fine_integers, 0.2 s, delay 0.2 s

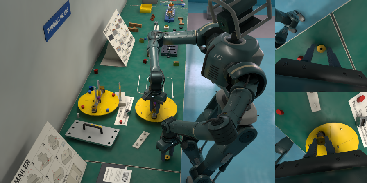R 397 1 100, 0 0 -100, 81 -59 0, 25. L 375 260 23, 0 0 -100, 86 52 0, 41. Base. Camera 626 1189 1135, -9 -79 -60, -99 12 0
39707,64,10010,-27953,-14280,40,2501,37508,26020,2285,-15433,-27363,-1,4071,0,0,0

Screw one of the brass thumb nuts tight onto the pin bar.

39870,290,9032,-27977,-14300,-26,143,37508,26020,1685,-15433,-27362,-1,71,-5,16,1
